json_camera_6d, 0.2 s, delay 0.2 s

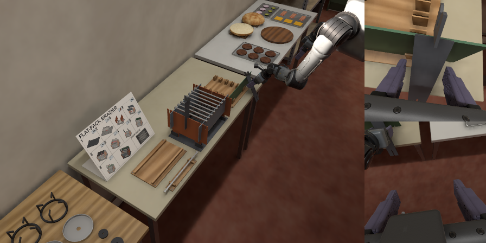R 756 -437 2037, -34 53 78, 49 -61 62, 94. L 476 -263 2186, -52 34 79, 57 -55 61, 62. Base. Camera 1389, 0 -72 -69
{"right": {"position": [0.756, -0.437, 2.037], "rotation": [-0.801, -0.596, 0.056, 0.494, -0.606, 0.623], "gripper": 0.094}, "left": {"position": [0.476, -0.263, 2.186], "rotation": [-0.642, -0.761, -0.096, 0.566, -0.555, 0.610], "gripper": 0.062}, "base": [0.000, 0.000, 0.000]}

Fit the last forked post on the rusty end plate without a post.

{"right": {"position": [0.756, -0.437, 2.037], "rotation": [-0.801, -0.596, 0.056, 0.494, -0.606, 0.624], "gripper": 0.094}, "left": {"position": [0.476, -0.263, 2.185], "rotation": [-0.641, -0.761, -0.095, 0.567, -0.554, 0.610], "gripper": 0.022}, "base": [0.000, 0.000, 0.000]}
